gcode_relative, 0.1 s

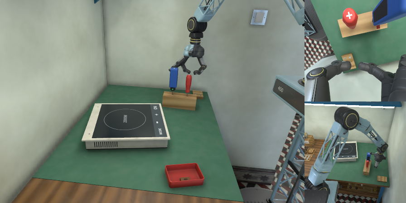R 460 -485 172, -1 2 -100, 91 -42 -2, 17, tips 0 -23 158, 30 125 157, 0 18 160, -30 122 160. Base. Camera 685 741 557, 0 -90 -43, -100 -2 4

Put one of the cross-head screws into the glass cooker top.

G91 G1 X-10.7 Y-7.5 Z-19.6 A-0.4 B-1.1 C-3.5 S14.2
M100 (middle) 0.0 2.3 0.5
